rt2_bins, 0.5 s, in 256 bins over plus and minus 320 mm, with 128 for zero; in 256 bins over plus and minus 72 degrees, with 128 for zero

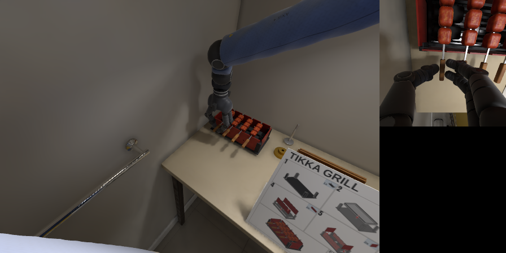R 711 223 96, 2 -4 -100, -17 -99 4, 13, tips 0 -20 176, 15 16 179, -15 16 178. Base. Camera 129 40 662, 63 36 -69, 50 -87 0

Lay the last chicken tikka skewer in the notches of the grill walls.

0 128 128 135 128 128 128 224 128 127 128 128 129 128 128 128 128 128 128 128
